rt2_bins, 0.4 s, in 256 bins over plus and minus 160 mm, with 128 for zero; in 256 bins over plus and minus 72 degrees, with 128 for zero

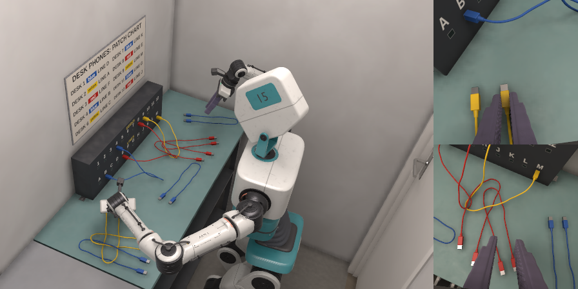R 395 -348 215, 40 8 -91, 21 -98 0, 28. L 572 200 18, 27 -51 -82, -88 -48 0, 13. Camera -20 1265 1472, 16 -73 -66, -94 -31 12

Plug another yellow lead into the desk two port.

0 128 128 128 128 128 128 199 132 117 165 129 127 140 254
